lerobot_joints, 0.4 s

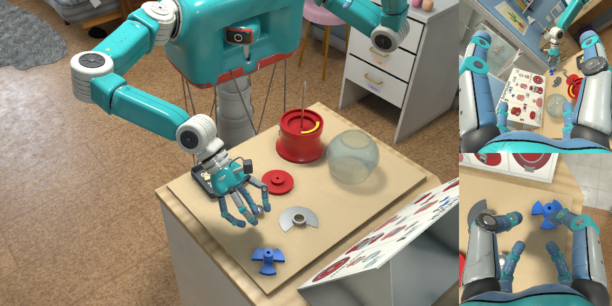R joints 76 73 -77 89 -102 37 -21, 648 -354 99, 68 21 -70, -26 -83 -50, 49, tips 0 -31 123, 31 0 123, 0 31 123, -31 0 124. L joints 57 31 12 133 -95 80 -76, 375 118 409, 35 -93 -7, -93 -36 0, 126, tips 0 73 123, 73 0 123, 0 -73 123, -73 0 123. Torso joints 377. Camera 1170 -708 863, -64 37 -68, 53 85 -4
{"right_j1.pos": 75.7, "right_j2.pos": 73.3, "right_j3.pos": -76.6, "right_j4.pos": 89.5, "right_j5.pos": -102.4, "right_j6.pos": 36.5, "right_j7.pos": -21.2, "right_grip.pos": 38, "right_thumb_x.pos": 0.0, "right_thumb_y.pos": -31.1, "right_thumb_z.pos": 123.3, "right_index_x.pos": 30.9, "right_index_y.pos": 0.0, "right_index_z.pos": 123.5, "right_middle_x.pos": 0.0, "right_middle_y.pos": 30.8, "right_middle_z.pos": 123.1, "right_ring_x.pos": -30.8, "right_ring_y.pos": 0.0, "right_ring_z.pos": 123.5, "left_j1.pos": 56.9, "left_j2.pos": 31.0, "left_j3.pos": 11.8, "left_j4.pos": 132.5, "left_j5.pos": -95.5, "left_j6.pos": 80.3, "left_j7.pos": -76.2, "left_grip.pos": 100, "left_thumb_x.pos": 0.0, "left_thumb_y.pos": 72.7, "left_thumb_z.pos": 123.1, "left_index_x.pos": 72.8, "left_index_y.pos": 0.0, "left_index_z.pos": 123.1, "left_middle_x.pos": 0.0, "left_middle_y.pos": -72.8, "left_middle_z.pos": 123.1, "left_ring_x.pos": -72.8, "left_ring_y.pos": 0.0, "left_ring_z.pos": 123.1, "t1.pos": 376.9}

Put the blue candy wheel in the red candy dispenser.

{"right_j1.pos": 77.1, "right_j2.pos": 61.2, "right_j3.pos": -74.8, "right_j4.pos": 66.6, "right_j5.pos": -93.2, "right_j6.pos": 37.7, "right_j7.pos": -35.9, "right_grip.pos": 38, "right_thumb_x.pos": 0.0, "right_thumb_y.pos": -30.9, "right_thumb_z.pos": 123.3, "right_index_x.pos": 30.8, "right_index_y.pos": 0.0, "right_index_z.pos": 123.5, "right_middle_x.pos": 0.0, "right_middle_y.pos": 30.3, "right_middle_z.pos": 123.1, "right_ring_x.pos": -30.7, "right_ring_y.pos": 0.0, "right_ring_z.pos": 123.6, "left_j1.pos": 56.9, "left_j2.pos": 31.0, "left_j3.pos": 11.8, "left_j4.pos": 132.6, "left_j5.pos": -95.4, "left_j6.pos": 80.3, "left_j7.pos": -76.2, "left_grip.pos": 100, "left_thumb_x.pos": 0.0, "left_thumb_y.pos": 72.7, "left_thumb_z.pos": 123.1, "left_index_x.pos": 72.8, "left_index_y.pos": 0.0, "left_index_z.pos": 123.1, "left_middle_x.pos": 0.0, "left_middle_y.pos": -72.8, "left_middle_z.pos": 123.1, "left_ring_x.pos": -72.8, "left_ring_y.pos": 0.0, "left_ring_z.pos": 123.1, "t1.pos": 376.9}
